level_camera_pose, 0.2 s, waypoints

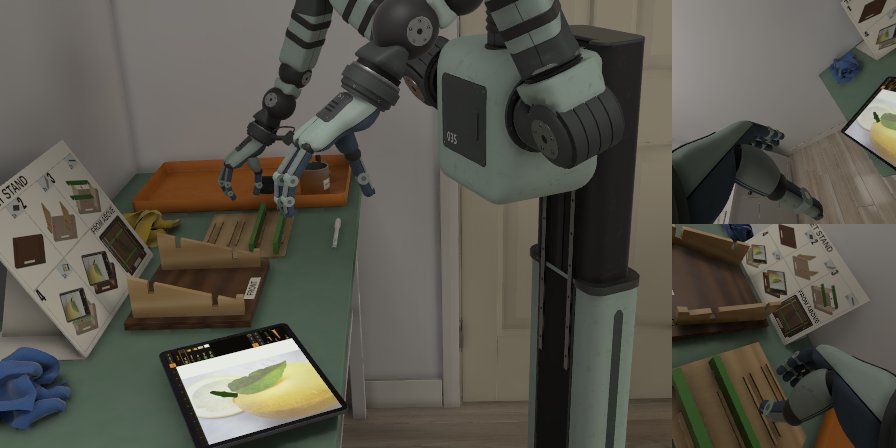R -230 571 1650, 1 100 0, -96 1 -29, 37, tips 12 14 104, 18 64 105, 4 65 105, -10 65 102. L -30 309 864, 0 100 0, 94 0 34, 81, tips 13 10 103, 18 -89 104, 3 -89 105, -11 -90 102. Base. Camera 688, -2 37 93, 100 6 0
R442643662501600500404501471037t500500500i500500500m500500500r500500500 L493577466500600500594500534081t500500500i500500500m500500500r500500500 B500500500

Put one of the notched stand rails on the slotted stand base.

R446649671500600500400500498038m499500500 B500499501
